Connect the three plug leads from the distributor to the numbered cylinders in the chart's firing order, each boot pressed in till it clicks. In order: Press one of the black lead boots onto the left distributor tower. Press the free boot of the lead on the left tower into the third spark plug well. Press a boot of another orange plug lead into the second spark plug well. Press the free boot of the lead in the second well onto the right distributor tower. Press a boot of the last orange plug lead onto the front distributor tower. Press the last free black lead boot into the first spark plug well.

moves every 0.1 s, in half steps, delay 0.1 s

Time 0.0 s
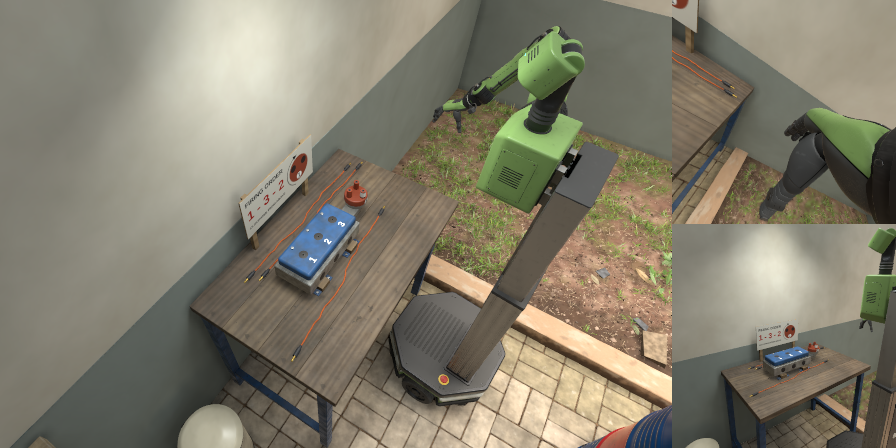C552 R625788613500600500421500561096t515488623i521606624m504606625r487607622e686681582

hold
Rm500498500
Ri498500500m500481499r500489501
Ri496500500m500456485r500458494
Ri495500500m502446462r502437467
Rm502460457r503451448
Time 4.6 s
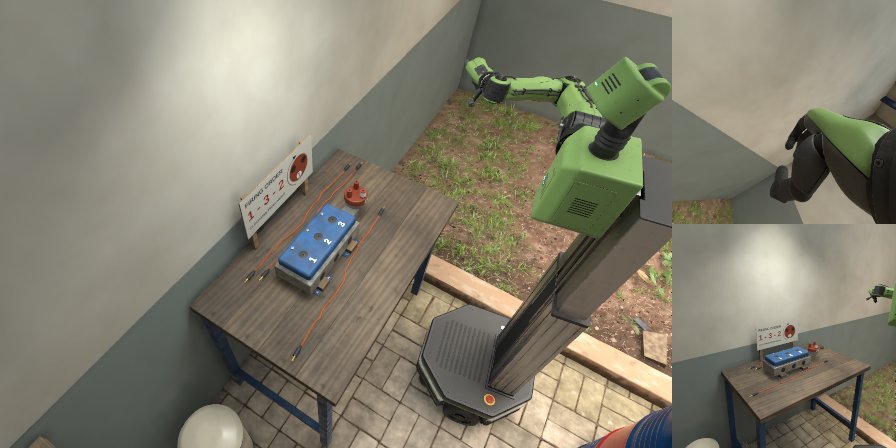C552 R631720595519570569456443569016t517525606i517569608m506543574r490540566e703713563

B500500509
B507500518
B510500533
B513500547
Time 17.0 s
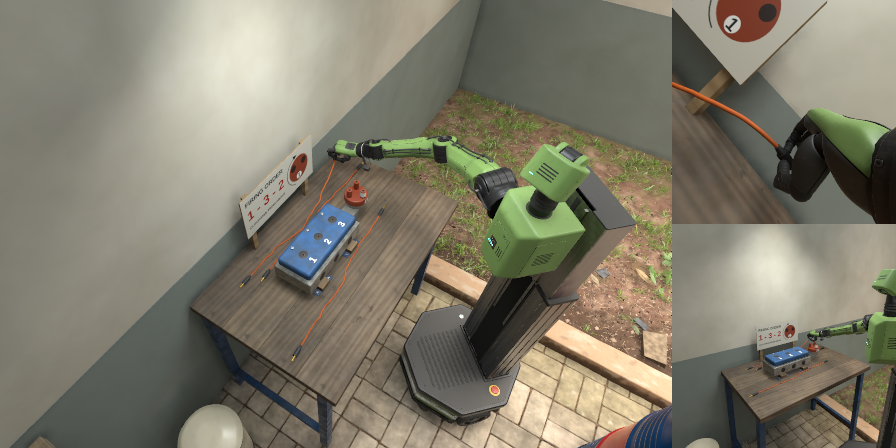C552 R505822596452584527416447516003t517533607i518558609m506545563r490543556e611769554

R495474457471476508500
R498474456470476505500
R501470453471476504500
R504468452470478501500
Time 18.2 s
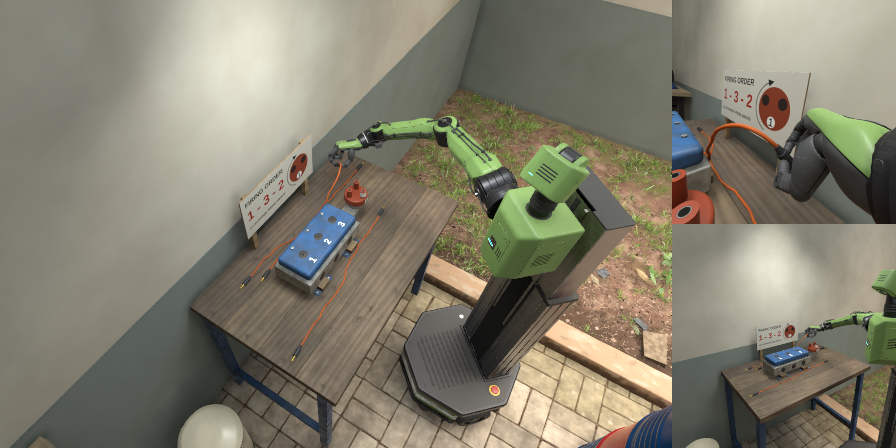C552 R509803563462576448409460508003t517533607i518558609m506545563r490543556e609751558

R518466449472482485500t502514493i503486491
R520466450473482481500t502513493
R521466448474482479500t502512494i503487492
R522466449474482479500
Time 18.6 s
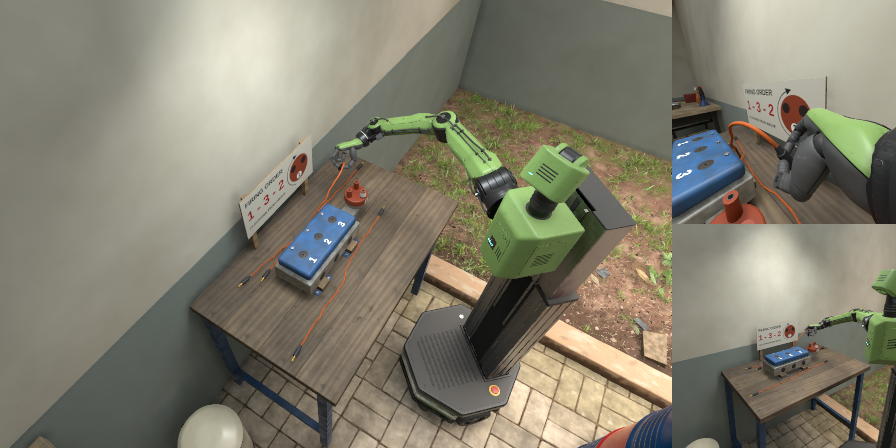C552 R513796551480568429404473502003t517533607i518558609m506545563r490543556e607746558

R522470449475484477500t502514493i503486491
R525474447475484475500t502516491i503483489
R525484447475486475500t503519489i504481487
R524498449478490474500t503521488i504479485
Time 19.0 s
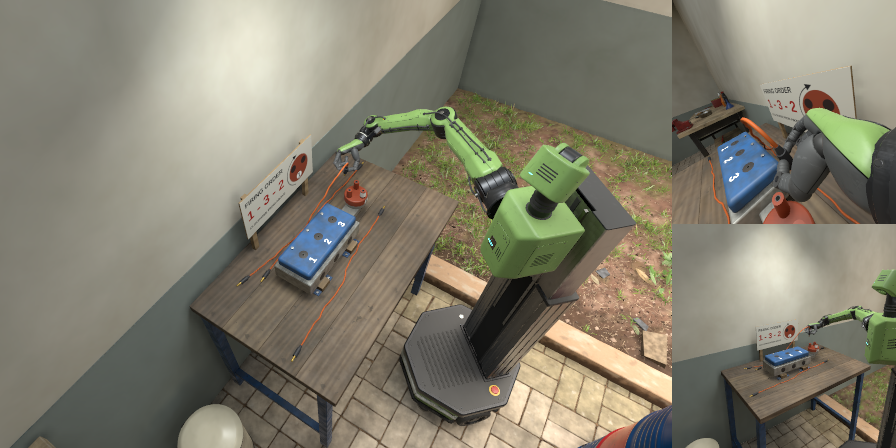C552 R518790540499555417401490494003t517533606i519558609m506545563r490543556e605742558

R519518462484498481500t503523486i504478483
R511538483491508490500t503519489i504481487r500500499
R503540497497510497500t502515492i503485490m500501499r500501499
R502522501500506500500t502512494i503487492m500500499
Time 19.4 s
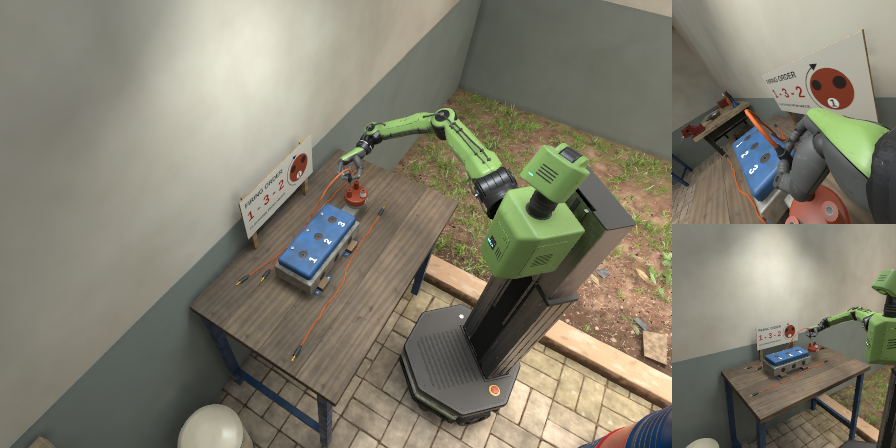C552 R521796535502548412400499497003t517533606i518558609m506545562r490543555e607745558

hold
Rr500499500
hold
hold
R501502496494504504500
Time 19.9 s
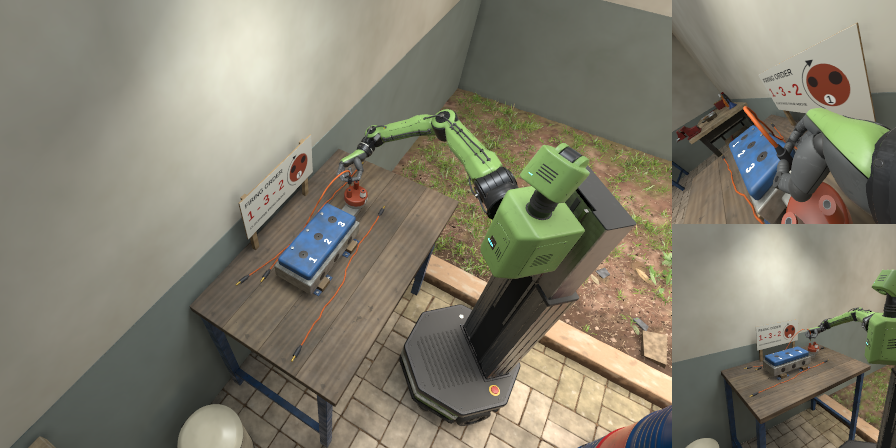C552 R521797535501548412400499498003t518533606i518558609m506545562r490543555e607746558

R501504492487506506500
R502508494490506505500
R501512498
R500516500500504500500
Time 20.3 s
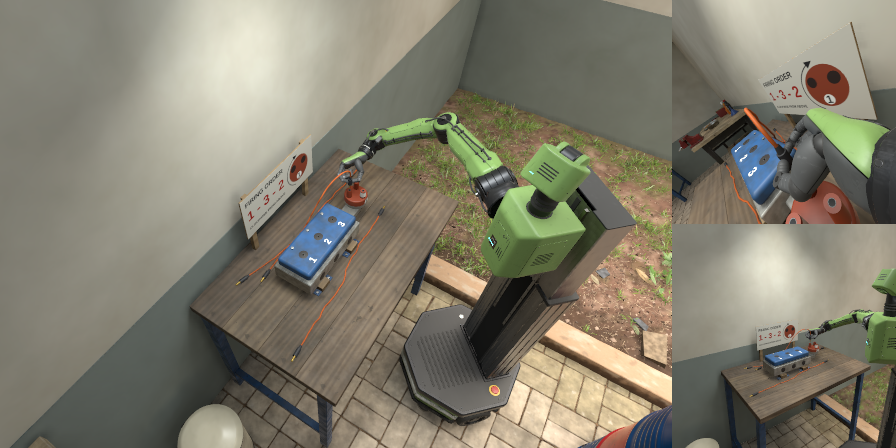C552 R521798534497543410400496502003t518533606i518558609m506545562r490543555e609750558

R500516500500504500500
R500516500500506500500
R501516498502506501500
R501516498511500500500
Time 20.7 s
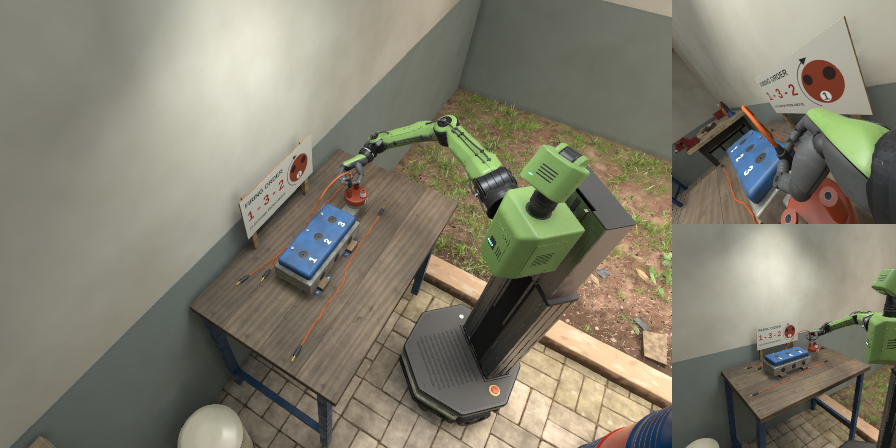C552 R521801534494543410400496505003t518533606i518558609m506545562r490543555e610753558

R501514498520496499500
R501518498515498500500t501513493i503486491m500500501r500500501
R503522499506502500500t501516492i503483489
R504520501502504501500t502518490i504481487
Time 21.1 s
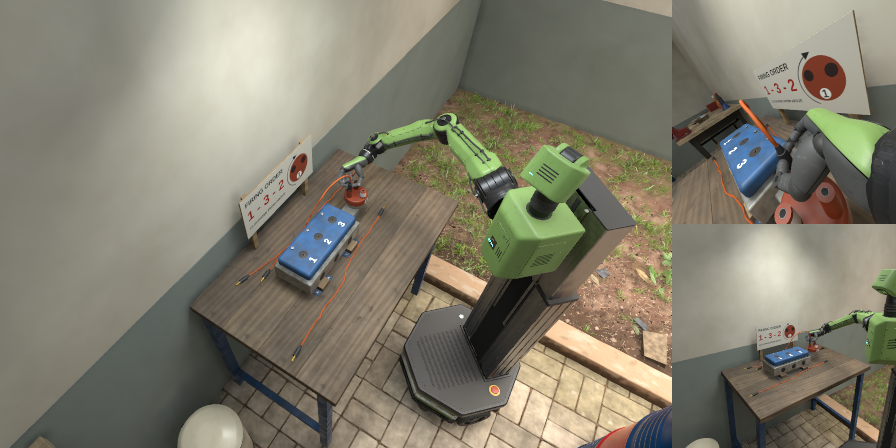C552 R521804533495551414400495504003t519533606i518558608m506545562r490543555e609750558

R504522500501504498500t501520489i504479486
R503520499501504498500t501522487i504477484
R502520501t502524485i505476482
R503512503
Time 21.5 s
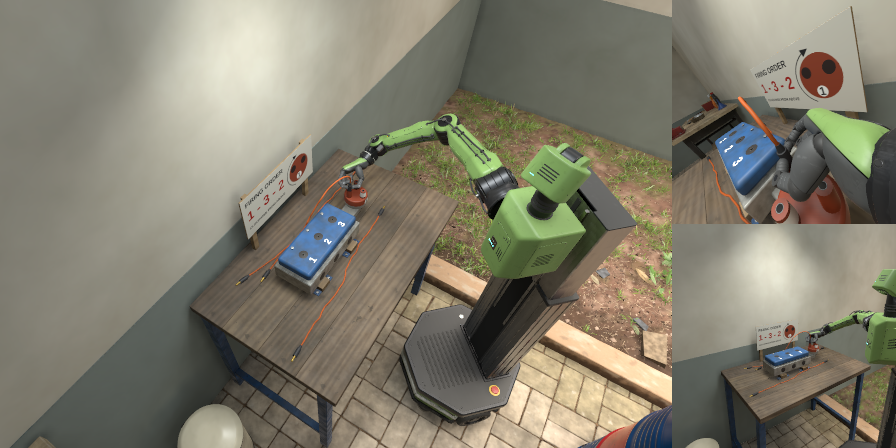C552 R521806534493552415400495506002t519534605i519558608m506545562r490543556e610751558

R503512503498502499500
R502512505
hold
hold
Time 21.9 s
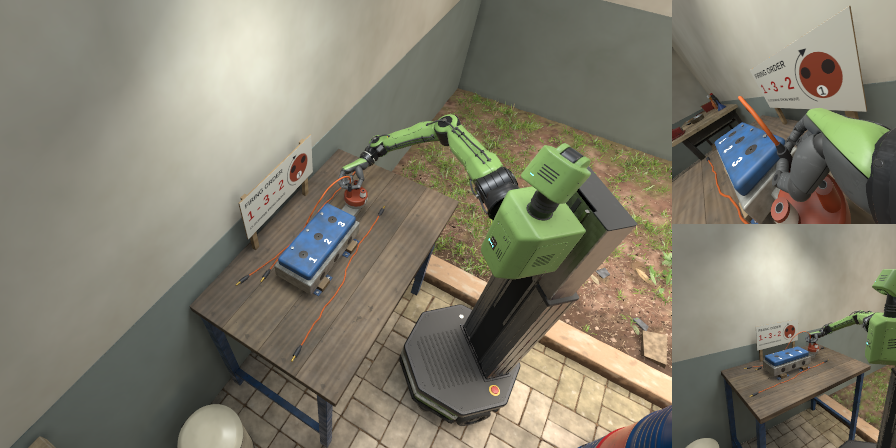C552 R521806534492551415400495506002t519534606i519558608m506545562r490543556e610751558

hold
R501508503
R500502500500500500500
R500498500500498500500
R500494500500496500500
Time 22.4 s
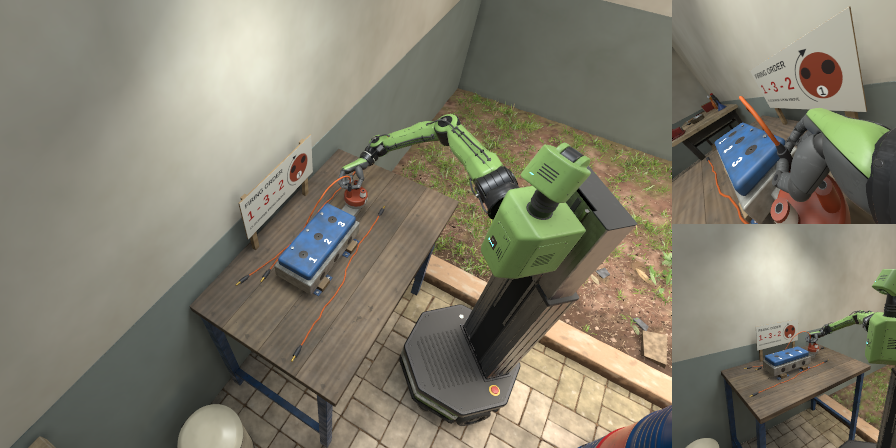C552 R521806534493552415400495506002t519534606i518558609m506545562r490543556e610751558

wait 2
R500496500
hold
Rt502519489i504480487
R498498499500500500500t501507497i502492497
R498500499t500499500i500501500
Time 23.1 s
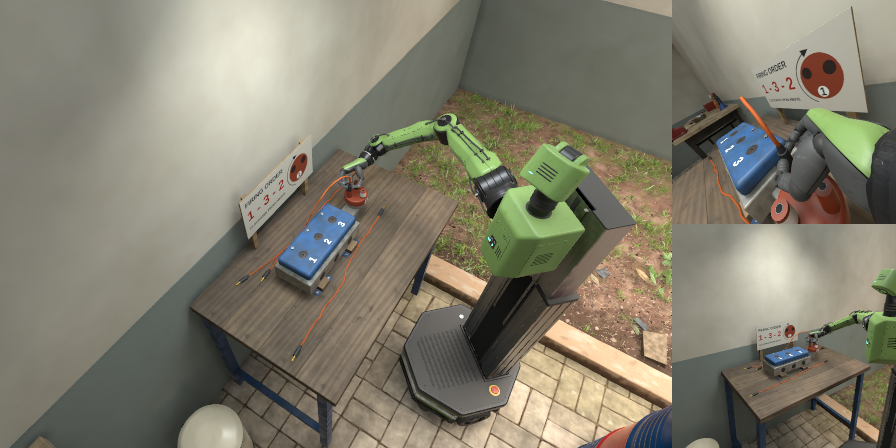C552 R521806534493551414400495505002t518534606i519558609m506545562r490543556e610751558

Rt500498500i499502500
Rt500497500i499503499
Rt500496500i499503499
Rt499490500i499510499m500499505r500498504
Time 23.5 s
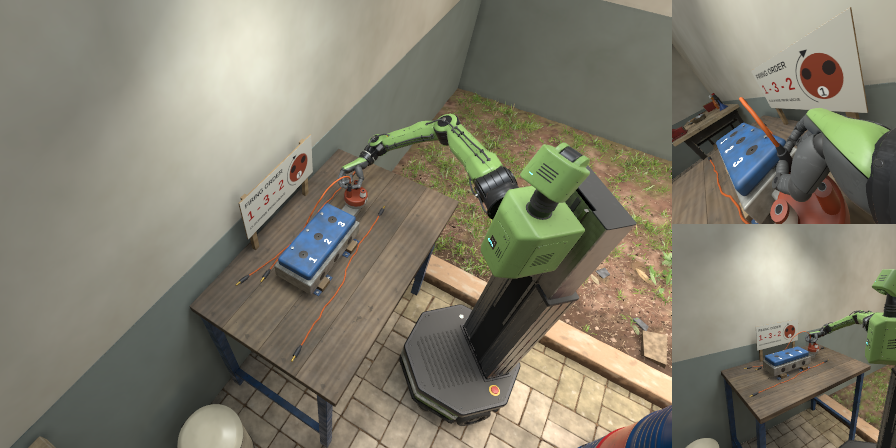C552 R521806534493551414400495505007t518531607i518561609m506545562r490543556e610751558

Rt499491500i499508499m500498507r500499505
Rt499497499m500498507r500499505
Rt500502500i500501500m500500506r500499505
R501502503m500500505r500499505
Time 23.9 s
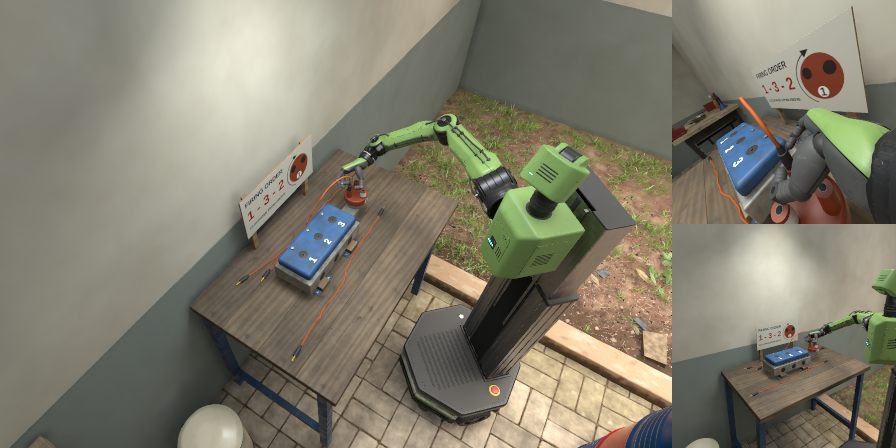C552 R521806534493551414400495505018t517523606i517570608m506543570r490541561e610751558

R501502503500502500500
hold
R501500498500500500500
hold
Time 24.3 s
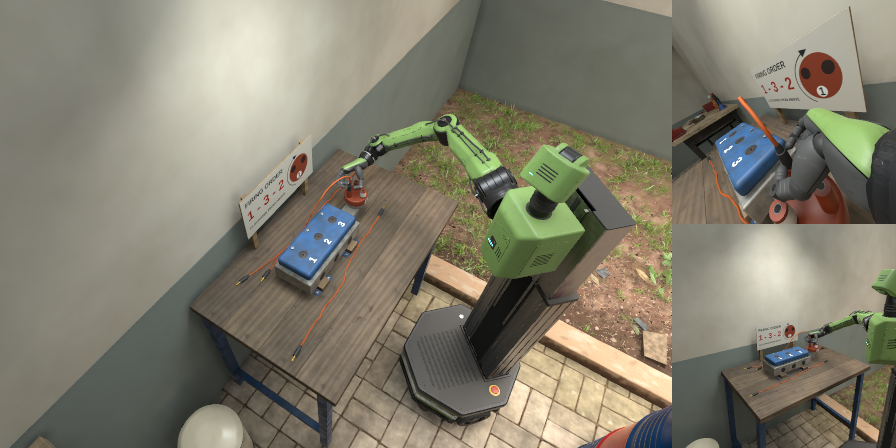C552 R521806534493551414400495505016t517525607i517570608m506543574r490541566e610751558

R503496514
R508490540498502499500
R499480558501504503500
R481468559509510510500
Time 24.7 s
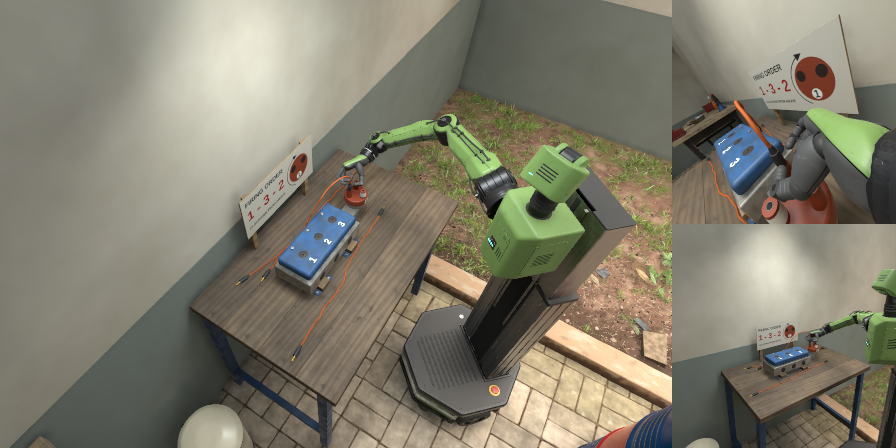C552 R521804541492551415400495507016t517525607i517570608m506543574r490541566e610751558

R460462547514514518500
R447464526518516524500
R438470510518516524500
R434470498518518526500
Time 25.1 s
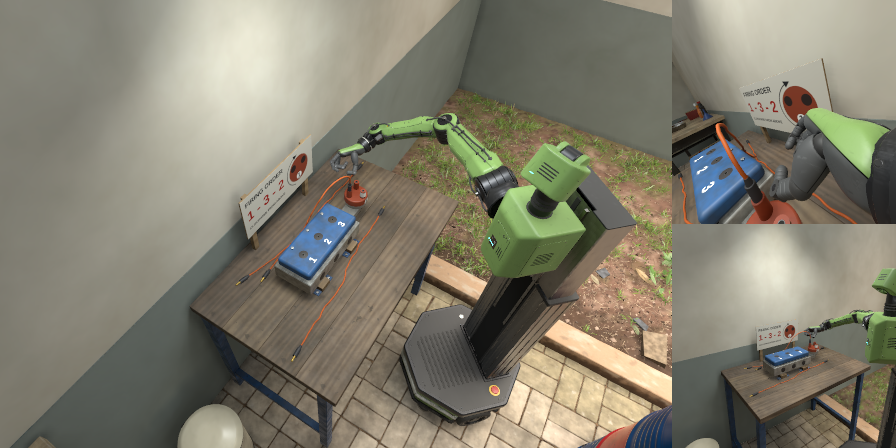C552 R511797548475559423404478515016t517525607i517570608m506543574r490541566e609750558

R433468489518520526500
R435466479518522526500
R438464471516524524500
R442464468515526523500
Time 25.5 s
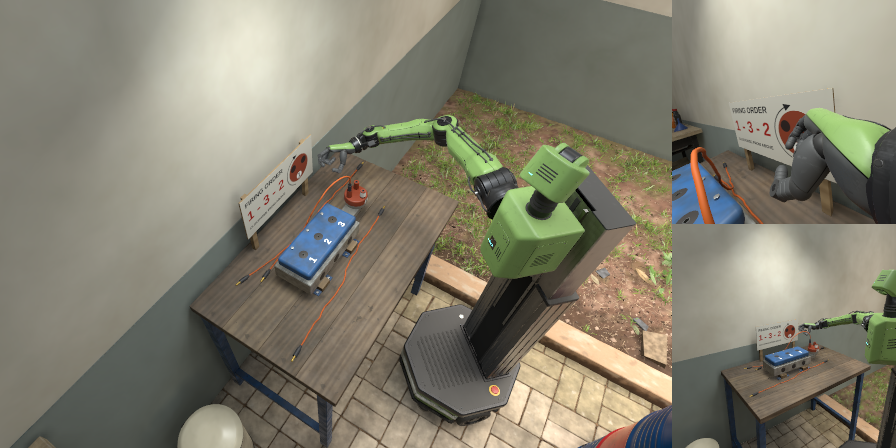C552 R496790545453561436412459525016t517525607i517570608m506543574r490541566e608752558

R446462468515526523500
R453460466513528520500
R459458467510530517500
R466456465509530514500
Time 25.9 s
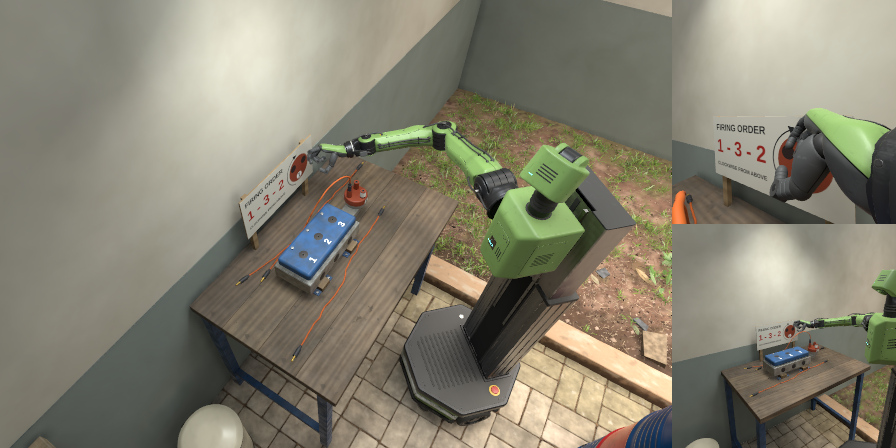C552 R485781539434559454425444536016t517525607i517570608m506543574r490541566e607758556

R475456466506530511500
R480456469505532510500
R488456471502532507500
R494456472498530506500
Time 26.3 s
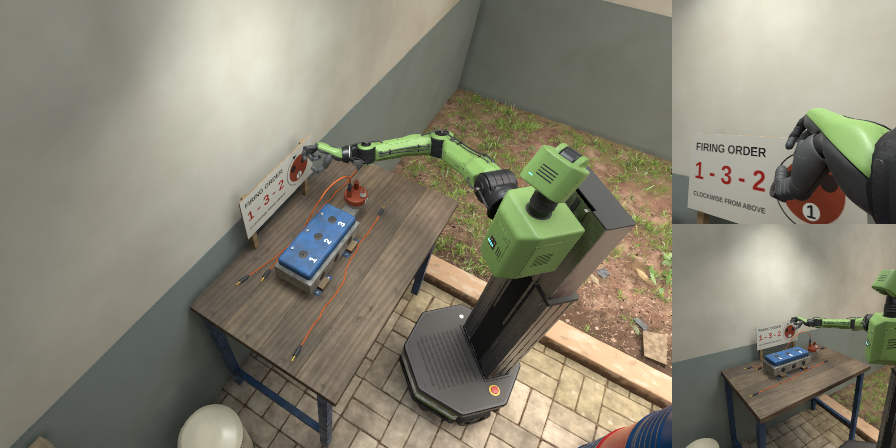C552 R480772533421555472439438550016t517525607i517570608m506543574r490541566e604766553

R500456472495530502500
R504456474494530500500
R508456473490530498500
R513454473489528496500
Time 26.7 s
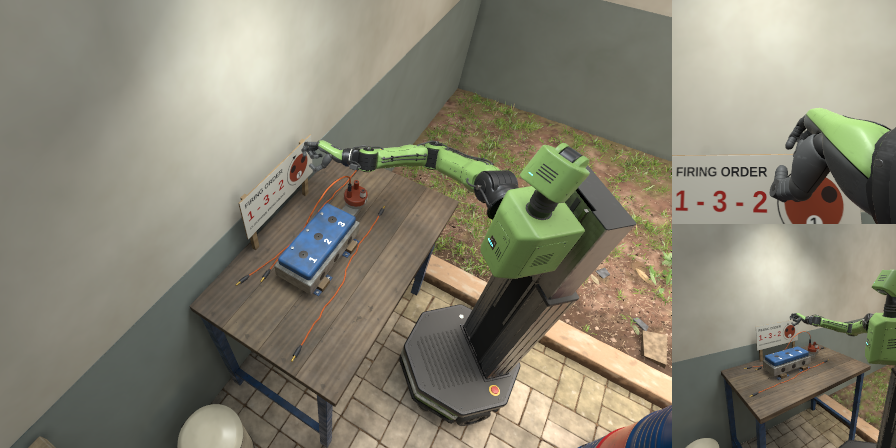C552 R481763528416553487452440564016t517525607i517570608m506543574r490541566e598776546

R517454472488526493500
R524452473486524492500
R528452472483522489500
R531452471482520486500
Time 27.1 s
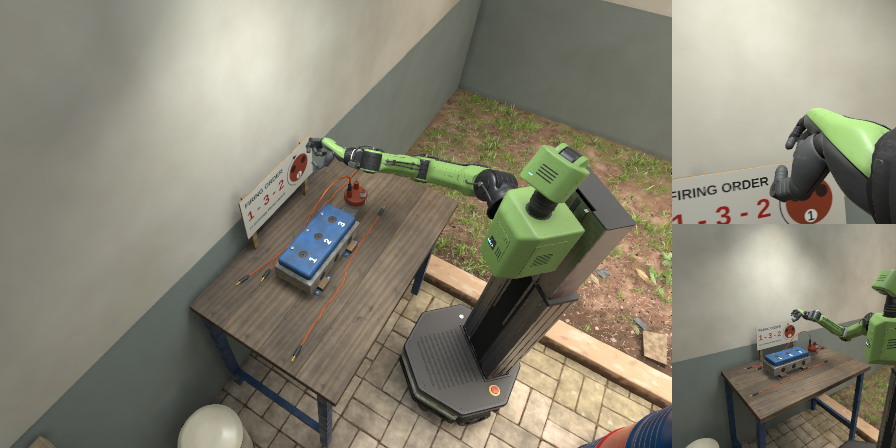C552 R486753523418557496462451578016t517525607i517570608m506543574r490541566e587782535

R533454470482516486500
R535456471481514484500
R536460475482510484500
R530466478486506486500
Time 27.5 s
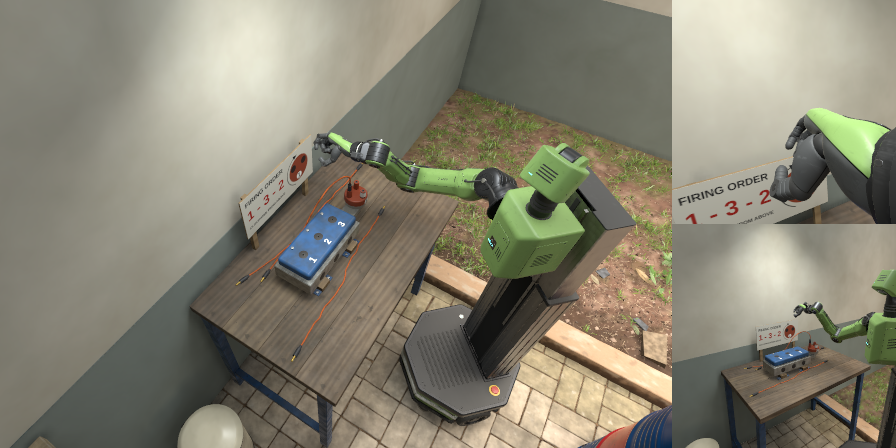C552 R493744516424565496466466587016t517525607i517570608m506543574r490541566e574781524

R520480487491504490500
R509492495
R502498501
hold
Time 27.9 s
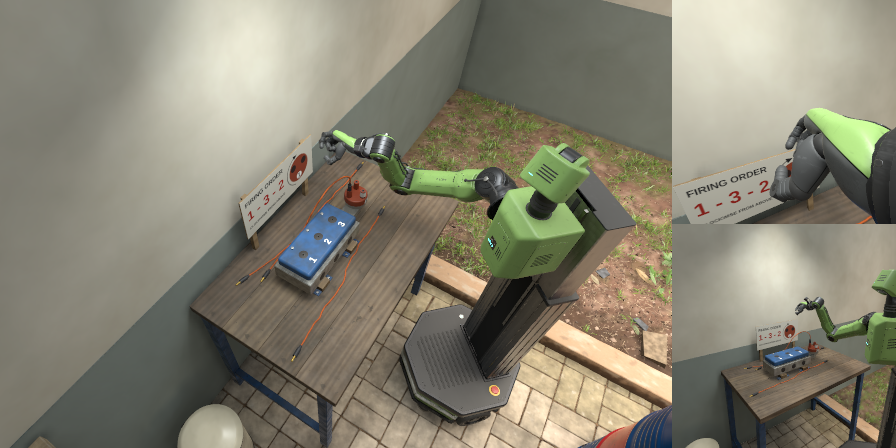C552 R496741514427568494466471589016t517525607i517570608m506543574r490541566e570779521

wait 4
R501500498
hold
hold
hold
B500500503
B500500510
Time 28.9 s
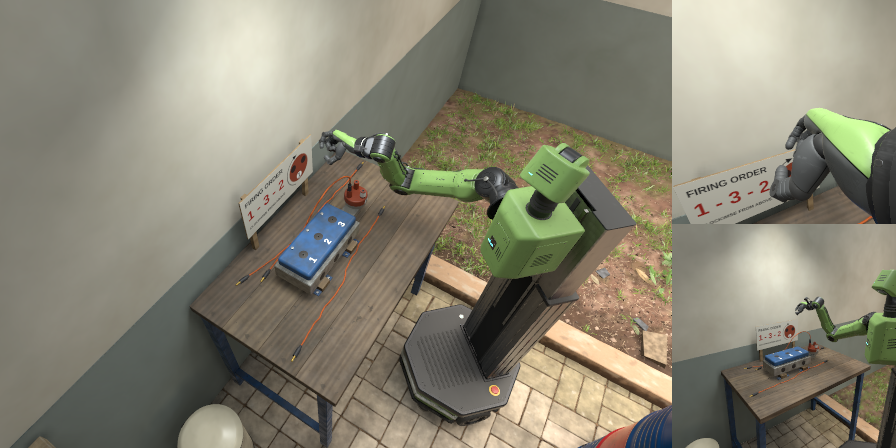C552 R496741514427568494466471589016t517525607i517570608m506543574r490541566e569779521

B500500521
R499500497500500500500 B501500533
R497500497 B501500543
R497500497 B501500553
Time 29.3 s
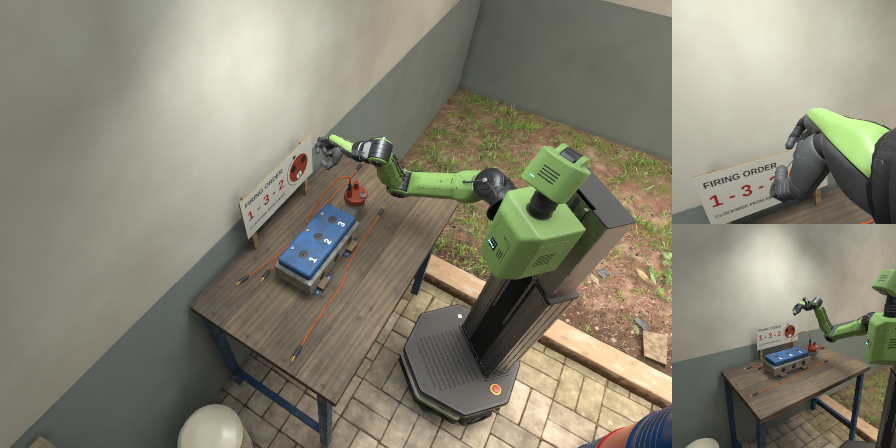C552 R491741503428568489459471587016t517525607i517570608m506543574r490541566e562779513

R499500497500500500500 B502500561
B502500568
B502500573
B502500578
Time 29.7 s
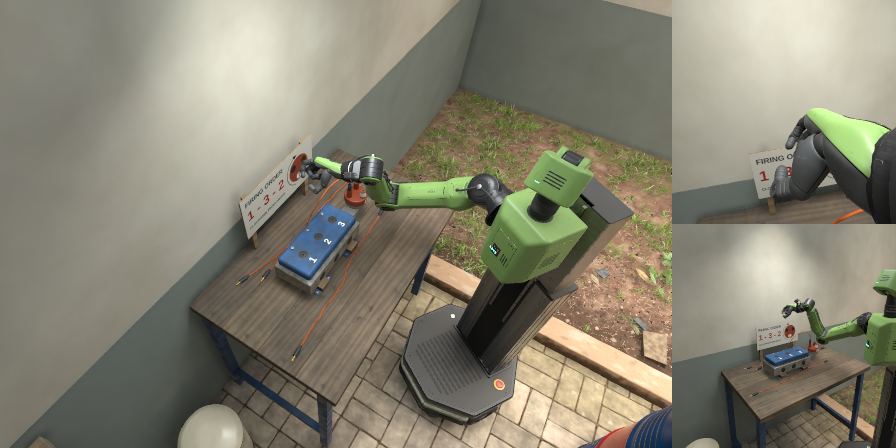C552 R481741471431568475444471578016t517525607i517570608m506543574r490541566e549779492

R501498498 B502500581
B502500582
B502500581
R503500499500500500500 B502500579
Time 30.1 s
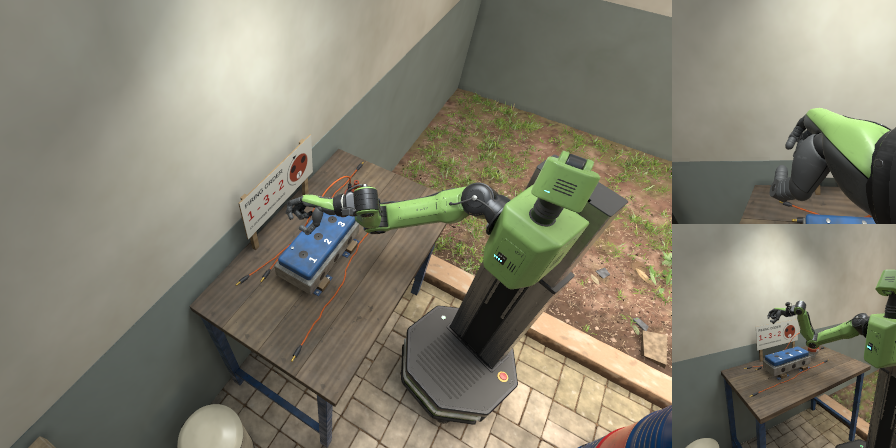C552 R478741428439568460427471562016t517525607i517570608m506543574r490541566e539779465

B502500575
B502500570
B502500563
B501500555
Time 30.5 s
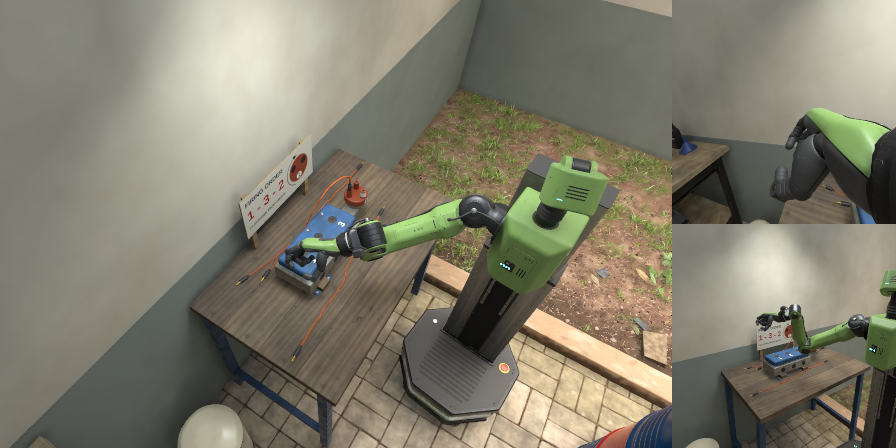C552 R484741389449568448416471545016t517525607i517570608m506543574r490541566e536779440

R499498502 B501500546
B501500537
B501500526
B500500514
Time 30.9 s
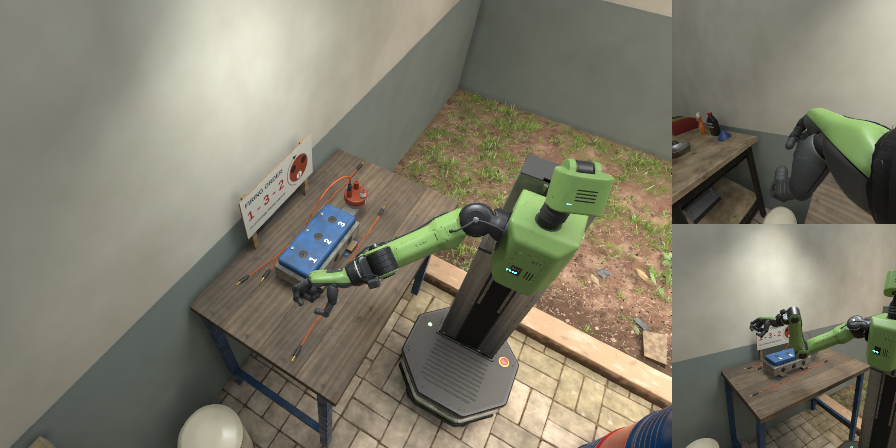C552 R491741368456568442411471534016t517525607i517570608m506543574r490541566e536779426

R500500504 B502500504
R500500504 B509500498
R500500500500500500500 B520500496
B532500495
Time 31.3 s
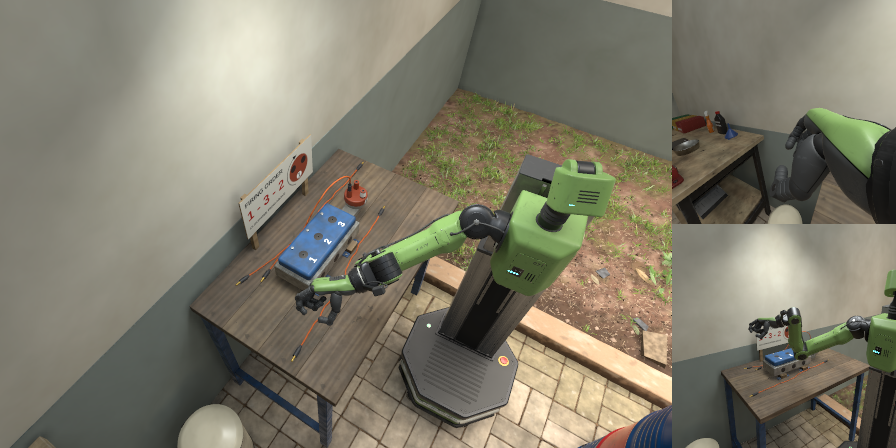C552 R491741365456568441410471534016t517525607i517570608m506543574r490541566e534779423

B542500494
B551500493
B558500491
B564499490
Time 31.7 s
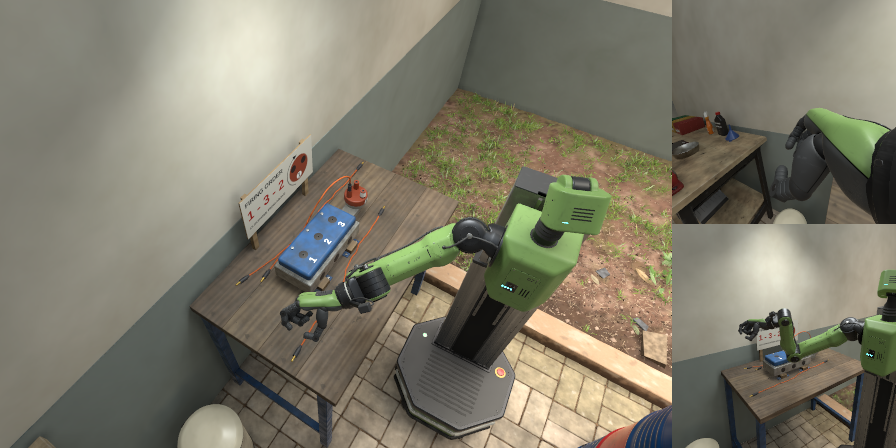C552 R480741351455568442411471535016t517525607i517570608m506543574r490541566e524779407

B567499489
B569499490
B568500491
B565500490
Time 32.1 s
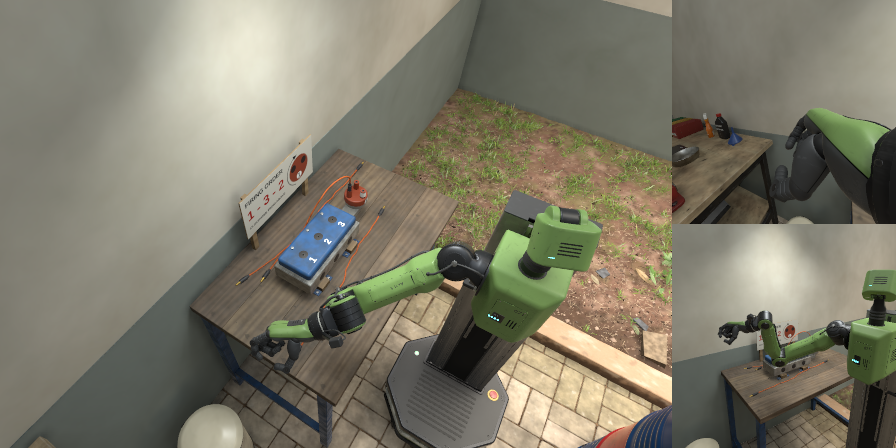C552 R464741332453568444412471538016t517525607i517570608m506543574r490541566e509779386

B560499490
B554499490
B547500493
B537500496
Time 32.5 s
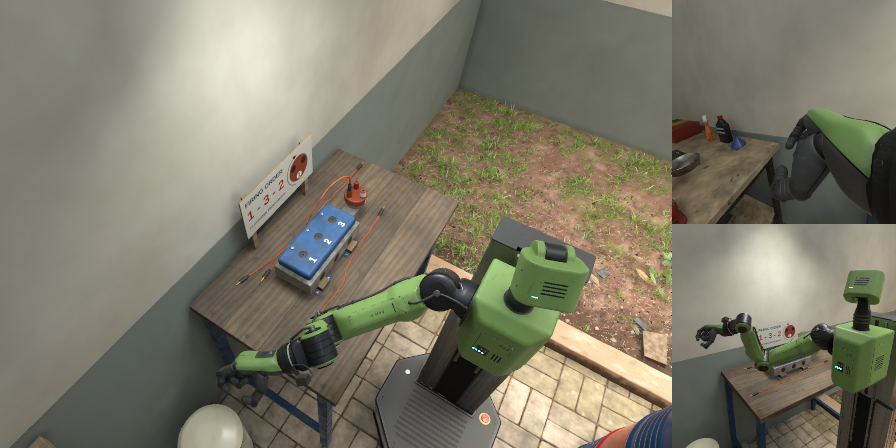C552 R449741315452568445413471540016t517525607i517570608m506543574r490541566e496779370

B526500496
B514500497
B505500496
B500500489
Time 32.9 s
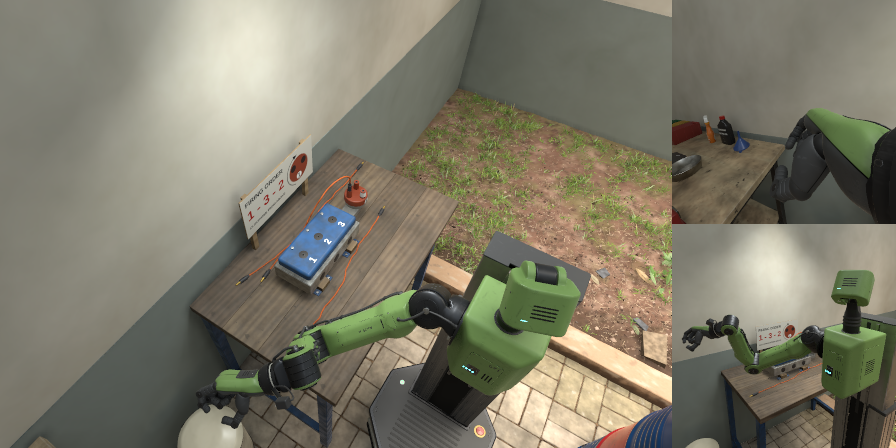C552 R443741308451568445413471541016t517525607i517570608m506543574r490541566e492779364

B499500477
R499500502 B499500464
B499500452
R499500504 B499500442
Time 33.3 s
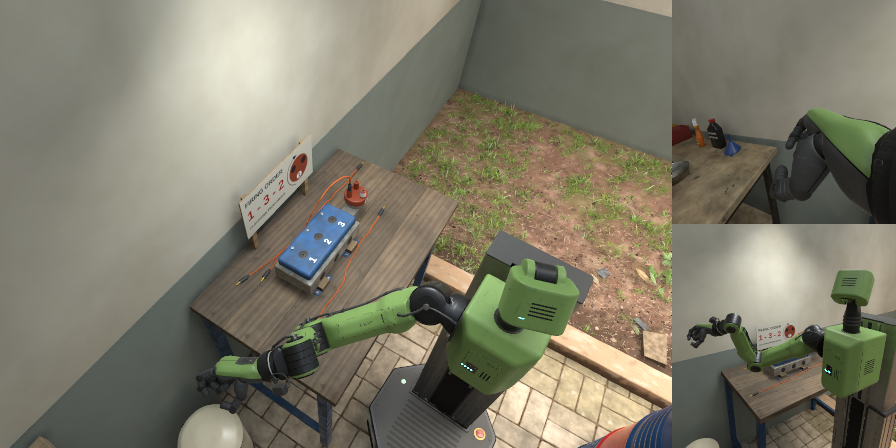C552 R439741322447568449417471548016t517525607i517570608m506543574r490541566e493779376

B499500434
R501498503500500500500 B499500428
B499500424
B499500422
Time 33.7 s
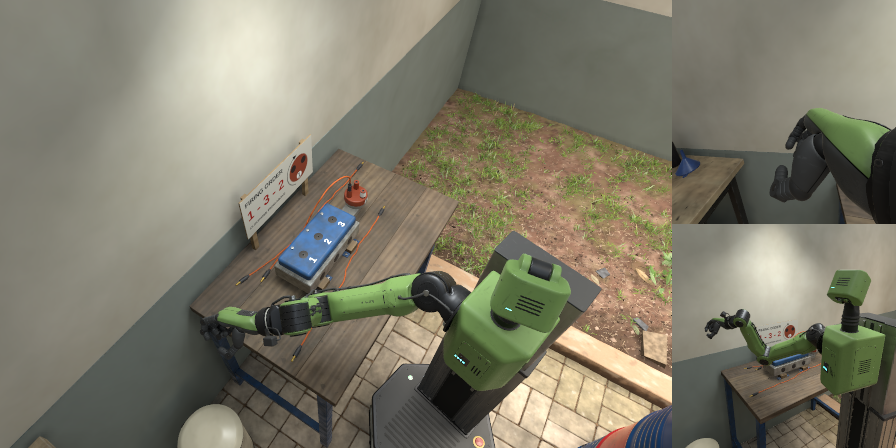C552 R434741358438568461428471563016t517525607i517570608m506543574r490541566e498779401

B499500421
B498500423
B498500427
B499500433
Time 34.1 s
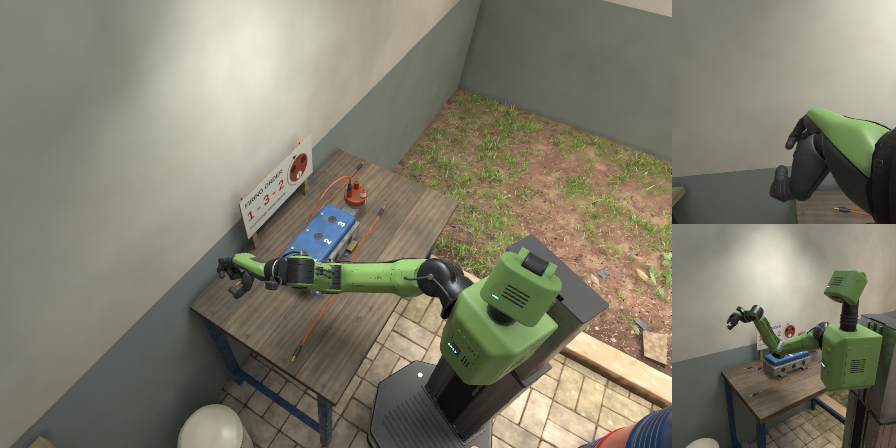C552 R437741399431568476444471578016t517525607i517570608m506543574r490541566e509779426

B499500441
B499500452
R501500498 B499500463
R501500498 B500500475
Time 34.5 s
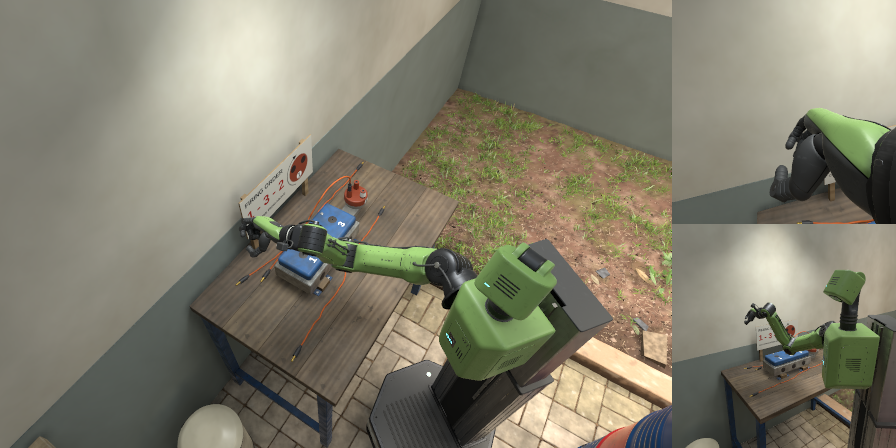C552 R445741427428568487458471586016t517525607i517570608m506543574r490541566e519779441

R499500497 B500500487
R497502497
hold
R501500498
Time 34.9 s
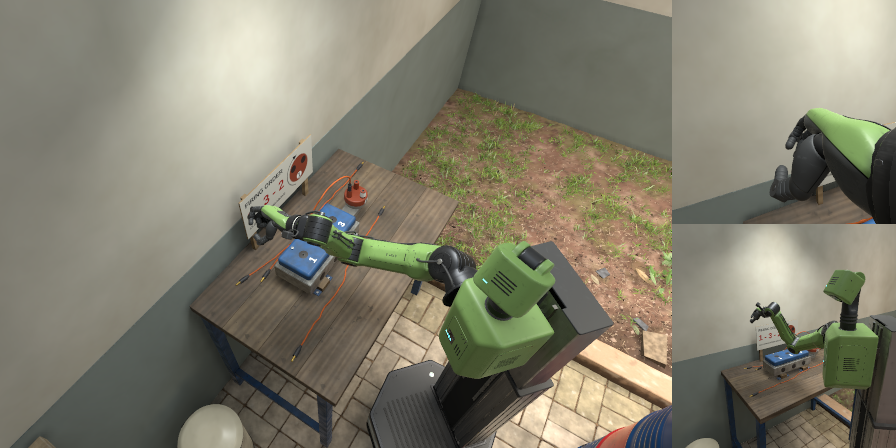C552 R447741432428568490461471587016t517525607i517570608m506543574r490541566e521779443

hold
hold
R489522506502500490500
R475546514505500481500
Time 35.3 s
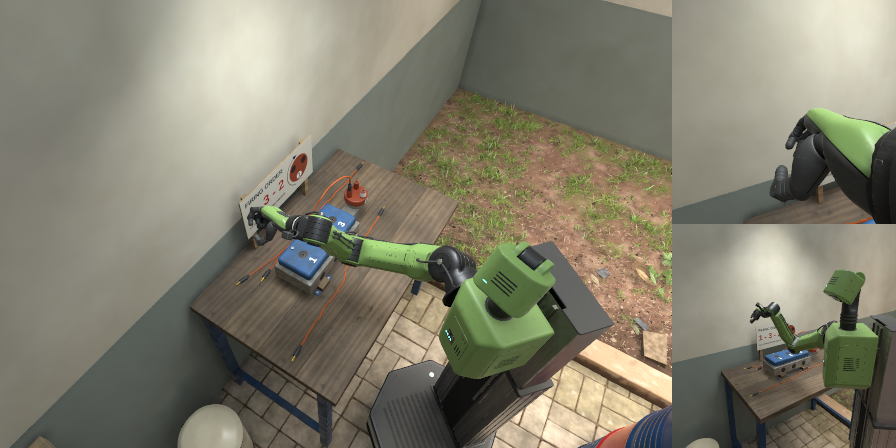C552 R447741432428569490460471587016t517525607i517570608m506543574r490541566e521779443

R463570522507500471500
R459582527507498466500
R459590529508498464500
R460594531508496464500
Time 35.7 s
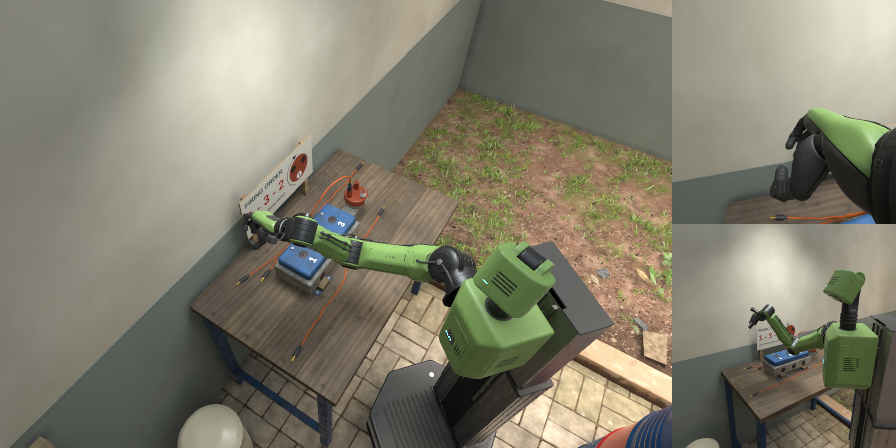C552 R440757437445583493454477586016t517525607i517570608m506543574r490541566e521781440

R462596530507494466500
R464598531506494468500
R468598532505492470500
R470600531507492472500
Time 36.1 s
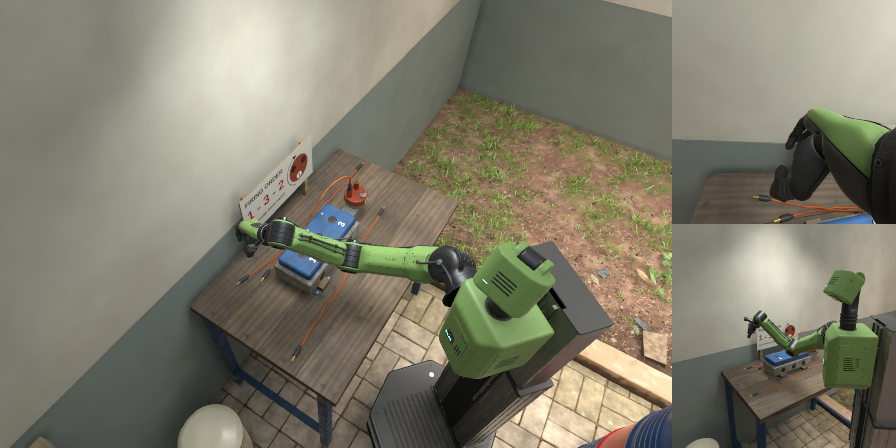C552 R433779444468595495446486583016t517525607i517570608m506543574r490541566e520782437

R471600529505490476500
R474600528504490478500
R478602528504490480500
R481602527503488482500
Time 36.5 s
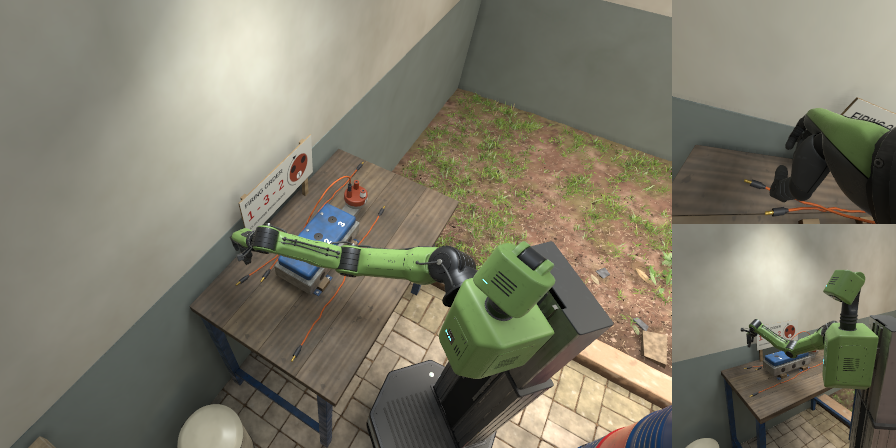C552 R428800450486599497438494578016t517525607i517570608m506543574r490541566e519783435

R482604525503488486500
R485604522501490492500
R489604517500492496500
R491598512498494499500
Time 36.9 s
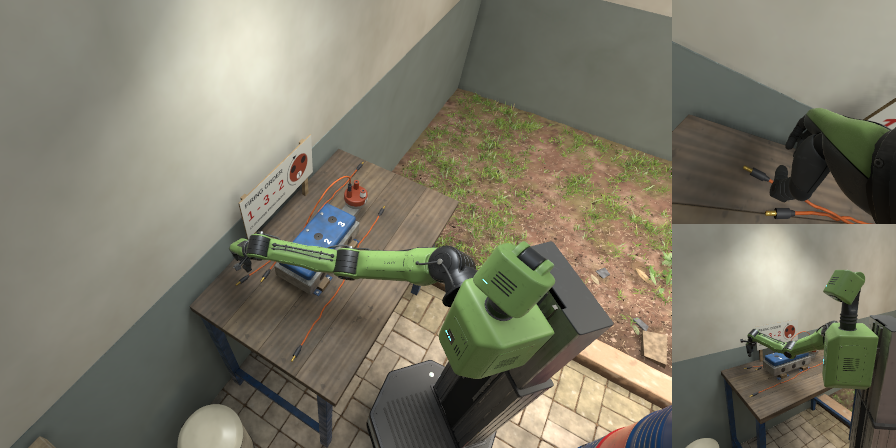C552 R425823455496600497432500573016t517525607i517570608m506543574r490541566e518783432

R494580504497496503500
R496560499498498506500
R499532497
R500512500
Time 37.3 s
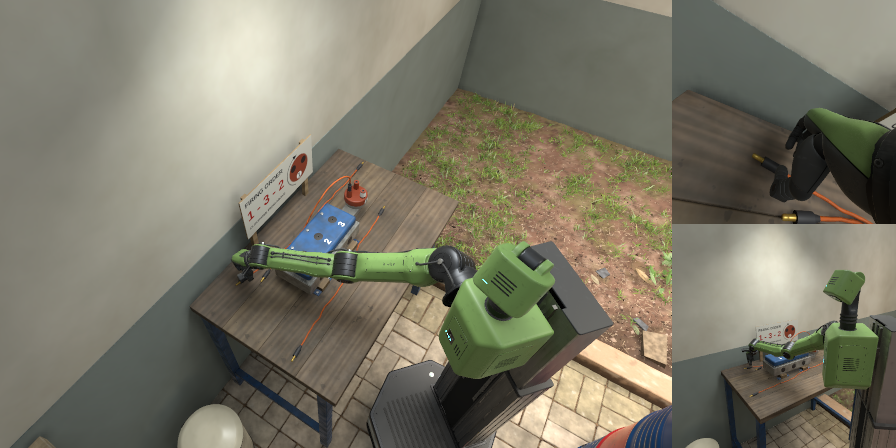C552 R424839456496600495430500571016t517525607i517570608m506543574r490541566e517784430

hold
R500498500
R500500500
R499516497497500501500
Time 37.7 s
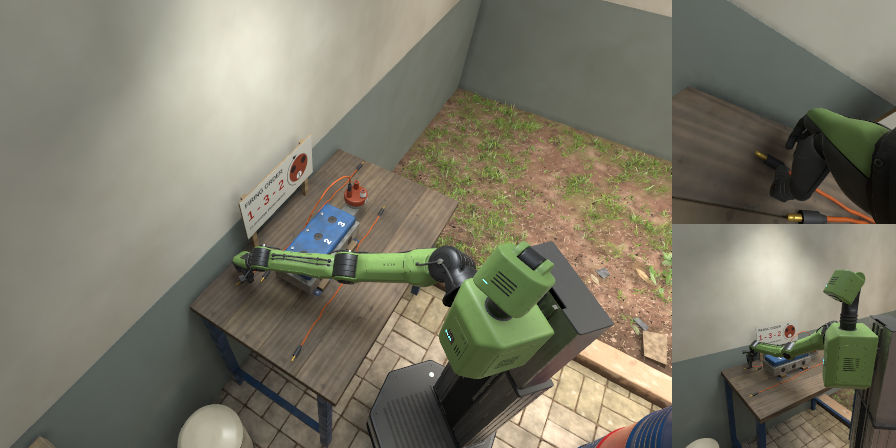C552 R424839456495600495430500571016t517525607i517570608m506543574r490541566e517784430

R497530497497500503500
R496532494496500505500
R499526497
R500518500
